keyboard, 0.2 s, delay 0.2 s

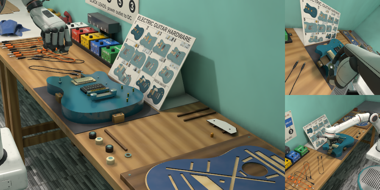R -338 584 1724, 3 100 -1, 84 -3 -55, 12, tips 25 43 154, 25 89 157, 9 63 91, -14 60 82, -31 59 74. Base. Camera 1520, 1 41 91, 100 -2 0

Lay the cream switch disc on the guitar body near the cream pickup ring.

> d7 f13 s39 e4 x12
